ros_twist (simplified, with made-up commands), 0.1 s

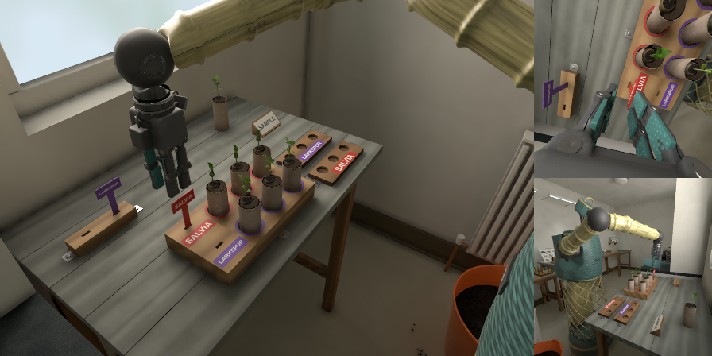R 740 124 1015, 0 0 -100, -100 -5 0, 28. Camera 258 434 1451, 49 -61 -62, -78 -62 0

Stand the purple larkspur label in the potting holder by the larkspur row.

twist: {linear: {x: 0.202, y: 0.077, z: 0.021}, angular: {x: 0.00, y: 0.00, z: 0.00}}
gripper: {position: 0.028}
